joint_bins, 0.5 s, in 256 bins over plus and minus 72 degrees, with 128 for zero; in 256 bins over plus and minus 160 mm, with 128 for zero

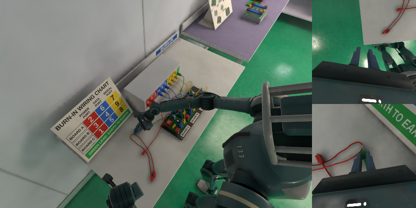R joints 58 5 -70 44 78 -44 -36, 622 35 19, 30 54 -78, 88 -48 0, 13. L joints 77 81 -60 115 95 -102 12, 380 380 292, 8 -3 -100, -38 -92 0, 22. Torso joints 462. Base. Camera 251 398 1055, 30 -48 -82, -84 -54 1

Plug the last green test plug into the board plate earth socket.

131 134 127 141 125 122 138 0 128 128 128 128 128 128 128 51 128 128 128 128
